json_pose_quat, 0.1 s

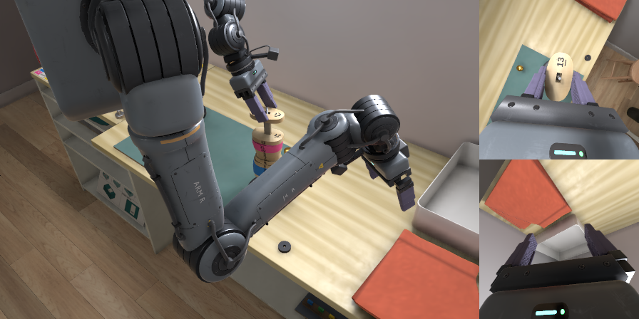R 469 -215 287, 34 0 -94, 0 100 0, 94. L 344 135 304, 31 -34 -89, -73 -68 0, 49. Base. Camera -22 -716 948, 24 72 -65, 93 -37 -7
{"right": {"position": [0.469, -0.215, 0.287], "rotation": [0.173, 0.001, 0.985, -0.001], "gripper": 0.094}, "left": {"position": [0.344, 0.135, 0.304], "rotation": [0.096, 0.891, -0.389, 0.213], "gripper": 0.049}, "base": [0.000, 0.000, 0.000]}

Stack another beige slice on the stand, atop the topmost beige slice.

{"left": {"position": [0.344, 0.136, 0.284], "rotation": [0.096, 0.891, -0.388, 0.214], "gripper": 0.039}}
